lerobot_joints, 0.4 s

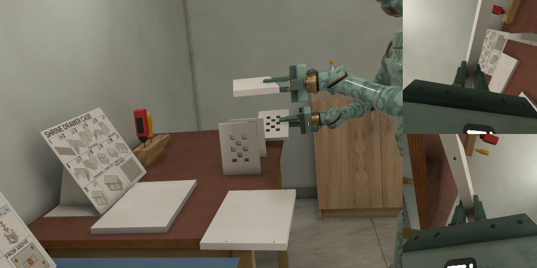R joints 33 43 -56 116 -29 -68 -10, 577 -204 888, 100 0 -1, 1 47 88, 17. L joints 45 72 -31 132 17 -55 -4, 581 312 1112, 100 -9 1, 1 1 -100, 17. Torso joints 254. Base. Camera 450 1815 1297, 23 -95 -21, -97 -21 -11
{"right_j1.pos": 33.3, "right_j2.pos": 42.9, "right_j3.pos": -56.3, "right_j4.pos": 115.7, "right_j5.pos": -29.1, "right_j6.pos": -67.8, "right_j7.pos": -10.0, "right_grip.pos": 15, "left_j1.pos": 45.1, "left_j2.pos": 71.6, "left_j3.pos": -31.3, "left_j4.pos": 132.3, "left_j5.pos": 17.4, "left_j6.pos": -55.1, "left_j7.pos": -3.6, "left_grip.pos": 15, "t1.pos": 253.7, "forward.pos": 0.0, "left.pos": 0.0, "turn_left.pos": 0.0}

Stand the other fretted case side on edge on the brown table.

{"right_j1.pos": 46.5, "right_j2.pos": 45.5, "right_j3.pos": -63.3, "right_j4.pos": 116.1, "right_j5.pos": -18.7, "right_j6.pos": -72.4, "right_j7.pos": -39.7, "right_grip.pos": 0, "left_j1.pos": 44.6, "left_j2.pos": 71.4, "left_j3.pos": -31.1, "left_j4.pos": 132.3, "left_j5.pos": 16.3, "left_j6.pos": -54.8, "left_j7.pos": -3.0, "left_grip.pos": 0, "t1.pos": 254.6, "forward.pos": 0.0, "left.pos": 0.0, "turn_left.pos": 0.0}
